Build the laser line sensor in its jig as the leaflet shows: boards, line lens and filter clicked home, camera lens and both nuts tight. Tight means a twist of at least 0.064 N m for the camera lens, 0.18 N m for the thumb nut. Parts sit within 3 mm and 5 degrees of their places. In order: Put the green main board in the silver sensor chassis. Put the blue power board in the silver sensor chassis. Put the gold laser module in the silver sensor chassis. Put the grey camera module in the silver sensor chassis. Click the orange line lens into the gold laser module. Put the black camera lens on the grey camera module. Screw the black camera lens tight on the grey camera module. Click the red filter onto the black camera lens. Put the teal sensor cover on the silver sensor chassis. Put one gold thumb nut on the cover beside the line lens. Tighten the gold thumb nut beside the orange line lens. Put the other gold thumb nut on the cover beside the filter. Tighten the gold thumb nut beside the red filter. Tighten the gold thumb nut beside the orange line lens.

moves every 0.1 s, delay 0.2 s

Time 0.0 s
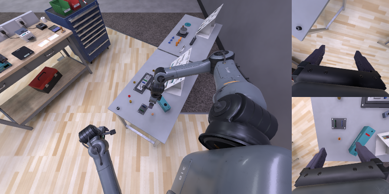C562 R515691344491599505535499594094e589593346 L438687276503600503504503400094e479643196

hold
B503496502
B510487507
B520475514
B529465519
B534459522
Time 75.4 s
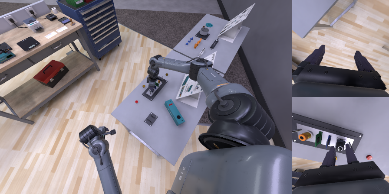C561 R512707385500600500492500400033e567606348 L436689276503600503506503400094e479645196

R500500500500446500500
R500500500500446500500
R501500501500446500500
R501500500500446500500
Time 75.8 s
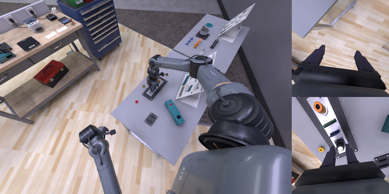C561 R512707385500600500568500427033e566603349 L436689276503600503506503400094e479645196

R500500500500446500500
R499500500500445500500
R499500500500445500500
R500500500500446500500
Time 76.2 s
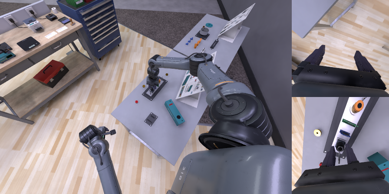C561 R512707385500600500600500502033e565601351 L436689276503600503506503400094e479645196

R501501500500446500500
R501505500500446500500
R500509500500453500486
R500507500500491500500
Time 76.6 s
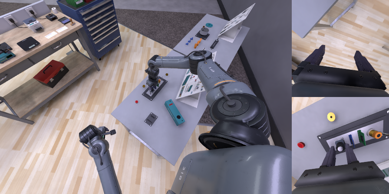C561 R512707385500600500566499575033e564598352 L436689276503600503506503400094e479645196

R499502500500528500500
R500500500500527500500
hold
hold
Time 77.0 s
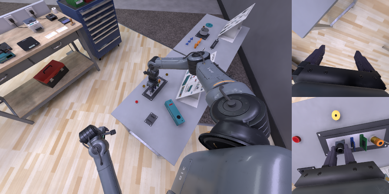C561 R512710385501600500564499577026e563599351 L436689276503600503506503400094e479645196

hold
R500500500500500500490
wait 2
R500500500500525500500
R500500500500550500500e501503499
R500500500500557500500
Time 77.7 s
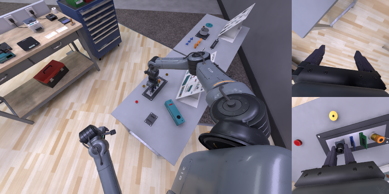C561 R512710385501600500571499571025e563599351 L436689276503600503506503400094e479645196

R500500500500557500500
R500500500500558500500
R500500500500558500500
R500500500500558500500
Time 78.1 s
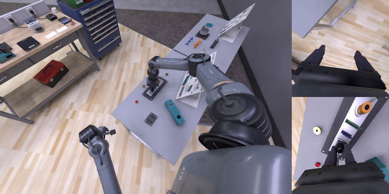C561 R512709385500600500600500491025e564601350 L436689276503600503506503400094e479645196

R500500500500555500500
R500500500500541500500
R500500500500527500500
R500500500500521500500
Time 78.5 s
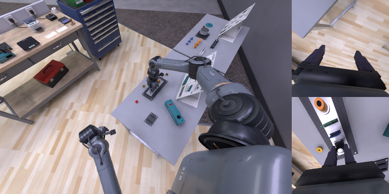C561 R512709385500600500560500420025e565604349 L436689276503600503506503400094e479645196

R500500500500498500500
hold
hold
hold
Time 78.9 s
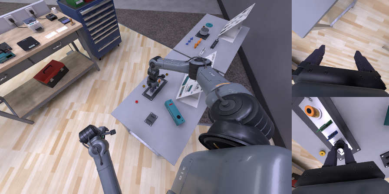C561 R512709385500600500550500413025e565605348 L436689276503600503506503400094e479645196

hold
R500500500500520500500
R500500500500540500500
R500500500500547500500
R500500500500548500500
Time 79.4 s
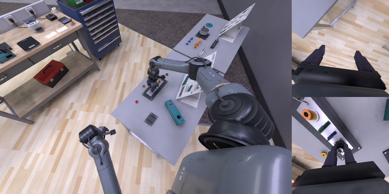C561 R512709385500600500531500405026e565606348 L436689276503600503506503400094e479645196

R500500500500548500500
R500500500500548500500
R500500500500548500500
R500500500500545500500
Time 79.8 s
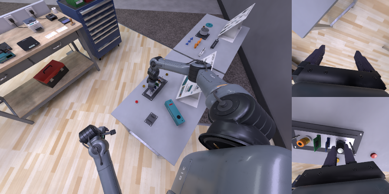C561 R512709385500600500460500408026e566609346 L436689276503600503506503400094e479645196

R500500500499528500500
R500500500499510500500
R499500500500502500500
hold
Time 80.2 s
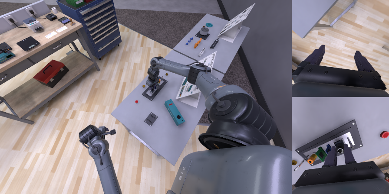C561 R512709385500600500420500440026e566612345 L436689276503600503506503400094e479645196

R499500500500500500510
R500500500500500500507
hold
hold
hold
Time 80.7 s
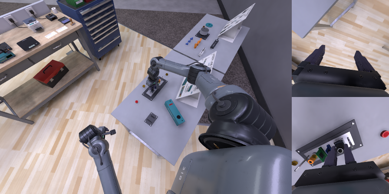C561 R512709385500600500420500440026e566612345 L436689276503600503506503400094e479645196

hold
R500499500
R500490500
R500478500500499500500
R499466500500493500500
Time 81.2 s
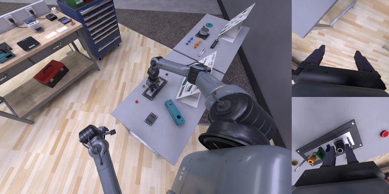C561 R512709385500600500420500440033e566612345 L436689276503600503506503400094e479645196

R497461497500485500519e510474512
R492465493500472500500e505467515
R488472489500461500500e499471513
R484480484499456500500e496479509
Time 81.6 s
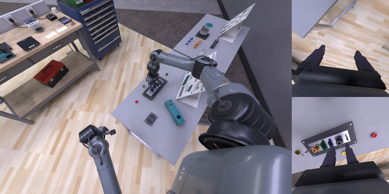C561 R511694384500600501431500427033e571605348 L436689276503600503506503400094e479645196

R482487482499455500500e492488506
R481493482500455500500e488492505
R481497482500455500500e487497503
R481500483500455500500e487502501
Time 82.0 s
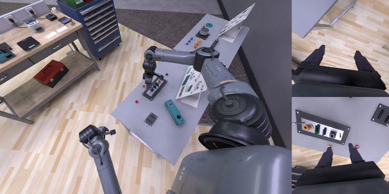C561 R504686377499600500492500400052e569595352 L436689276503600503506503400094e479645196

R482504483500455500500e485503501
R482507484500455500500
R483509485500456499500
R486510487503459497500
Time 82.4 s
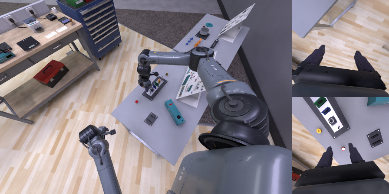C561 R496687369500600500558500418052e563594353 L436689276503600503506503400094e479645196

R488511490508462496500
R489512494512466496500
R491512496516470496500
R491511497518471498500
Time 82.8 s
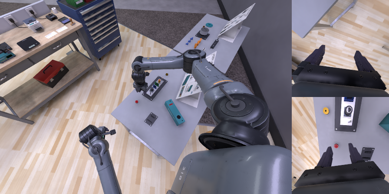C561 R490691364503600509594500467052e556597352 L436689276503600503506503400094e479645196

R491511497518472499500
R491512498517473501500
R490513498516473503500
R491513498515474505500
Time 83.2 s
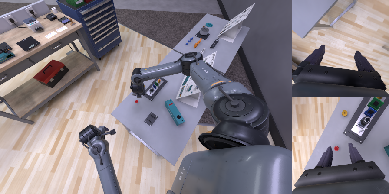C561 R485696363496594535599500511052e554600351 L436689276503600503506503400094e479645196

R491513497514475506500
R492513497513476508500
R492513497512477509500
R493513498511478509500
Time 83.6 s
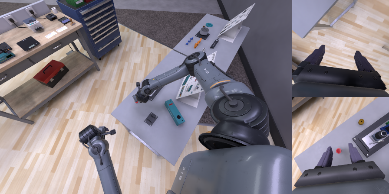C561 R481702361473583549587500549052e561600351 L436689276503600503506503400094e479645196

R493513498510478510500
R494512499508482509500
R496511499505487507500
R497509500503493505500
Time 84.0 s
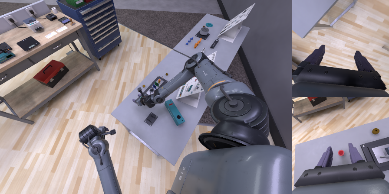C561 R478709360448571548567499574052e564601351 L436689276503600503506503400094e479645196

R499506500
hold
hold
R499508500
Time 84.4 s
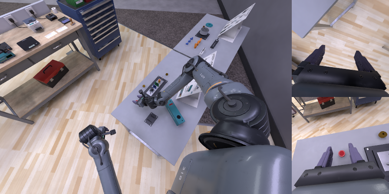C561 R477712360440566546560500580052e562605349 L436689276503600503506503400094e479645196

R498516500
R499518499
R500516500500500500460
R500509500500500500460
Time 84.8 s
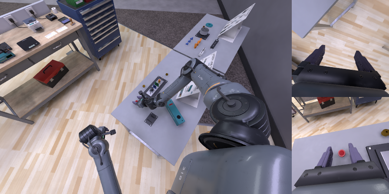C561 R477716360440565545560500580052e560607348 L436689276503600503506503400094e479645196

R500503500500500500460
R500500500500500500460
R500500500500500500468
hold
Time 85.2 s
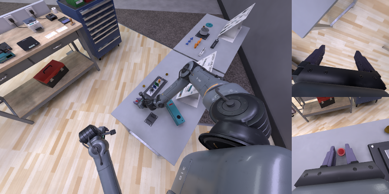C561 R477720360440565545560500580026e559610346 L436689276503600503506503400094e479645196

R500498500
R500490500
R500480500
R500468501e512477511
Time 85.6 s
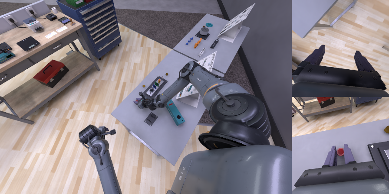C561 R477719360440565545560500580025e559610346 L436689276503600503506503400094e479645196

R503460503500499500500e517471512
R515460512500497500500
R528465522500494500500
R535469527500491500500
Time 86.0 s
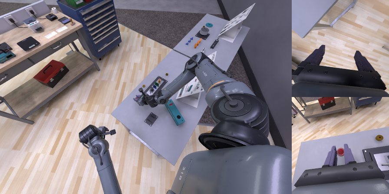C561 R478704361439565545559500580025e564601351 L436689276503600504506503400094e479645196

R537472528500490500500
R537474529499491500500
R538477530499491500500
R540483531500491500500
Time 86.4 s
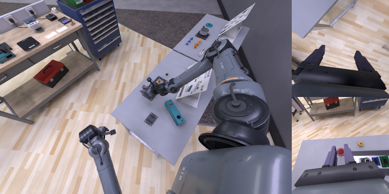C561 R493691373434566537549500587025e582585352 L436689276503600504506503400094e479645196

R538493530500493500500
R523516518500496500500
R507536506
R499537499
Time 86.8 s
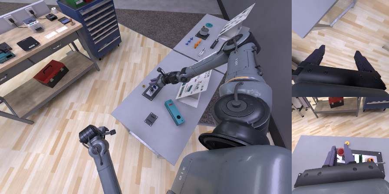C561 R510686386430566529538500592025e595575349 L436689276503600504506503400094e479645196

R499527499
R501515500
R501507500
R500502500
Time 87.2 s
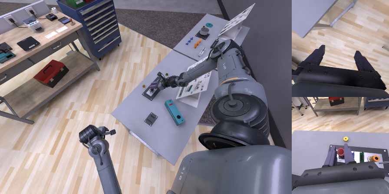C561 R510699386430566528538500593025e587585351 L436689276503600503506503400094e479645196

hold
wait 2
R500501500
R500503500500500501500
R499505499
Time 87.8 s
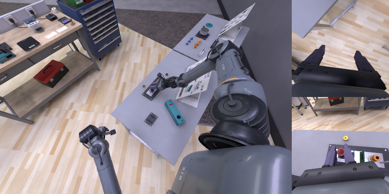C561 R510700386430566528538500593025e586586351 L436689276503600503506503400094e479645196

R499506499
R500506500
R501505500
R500505499
